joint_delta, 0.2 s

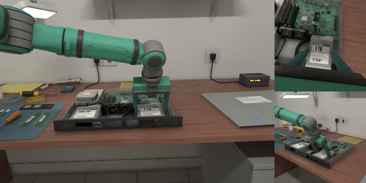R joints 38 76 100 84 132 76 -87, 270 -713 802, 33 -33 -88, -71 -71 0, 101. Camera -231 -126 1126, 67 -68 -30, -72 -69 -3

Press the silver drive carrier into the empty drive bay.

R502502497498494505504490
